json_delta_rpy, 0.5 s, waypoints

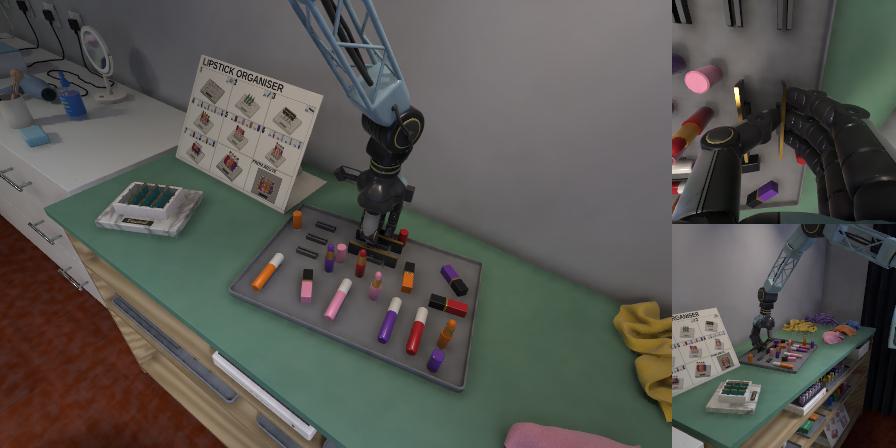R 826 -260 45, 10 1 -99, 99 5 10, 1, tips 0 -15 176, 30 10 178, 0 10 178, -30 10 178. Camera 224 -422 581, 70 30 -65, 45 -89 8

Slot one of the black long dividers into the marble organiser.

{"arm": {"position": {"x": -1.4, "y": 3.9, "z": 17.4}, "grip": 0.00, "thumb": {"thumb_x": 0.0, "thumb_y": 9.1, "thumb_z": -4.2}, "index": {"index_x": 0.0, "index_y": -3.7, "index_z": -2.2}, "middle": {"middle_x": 0.0, "middle_y": -4.8, "middle_z": -2.0}, "ring": {"ring_x": 0.0, "ring_y": -4.4, "ring_z": -2.0}}}
